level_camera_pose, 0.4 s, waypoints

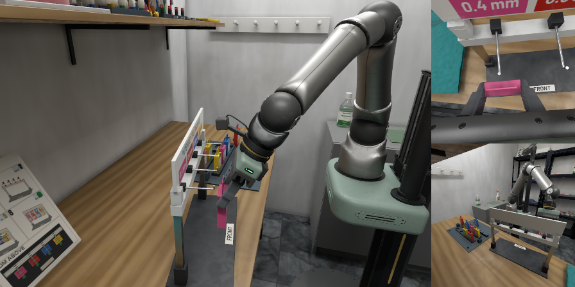R 22 346 537, -47 88 4, 10 0 100, 51. Base. Camera 573, 0 38 92, 100 -1 0
R506587384453588504510500600051 B500500500

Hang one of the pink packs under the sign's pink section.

R504588384452588505510499600047
